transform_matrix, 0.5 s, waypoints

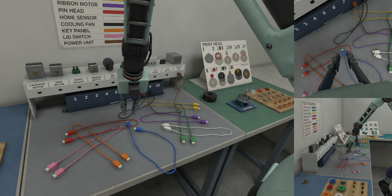R 558 -70 890, 30 -14 -94, -43 -90 0, 25. Base. Camera 86 258 1263, 66 -58 -49, -63 -77 6
matrix: 0.849 -0.435 0.302 0.558 -0.410 -0.901 -0.145 -0.070 0.335 -0.001 -0.942 0.890; gripper: 0.025
base: 0.000 0.000 0.000

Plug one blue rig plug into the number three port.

matrix: 0.850 -0.434 0.299 0.556 -0.410 -0.901 -0.143 -0.067 0.332 -0.001 -0.943 0.872
